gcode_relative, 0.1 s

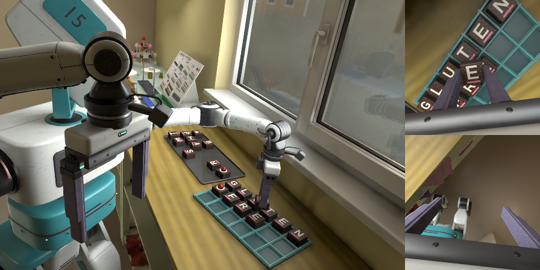R 401 -183 369, 0 0 -100, 0 -100 0, 128. L 516 414 89, 0 0 -100, 36 -93 0, 45. Base. Camera 717 -503 726, -41 81 -42, 87 49 10

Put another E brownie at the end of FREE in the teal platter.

T2 G91 G1 X6.1 Y-6.9 Z-0.3 A0.0 B0.0 C4.2 S44.7
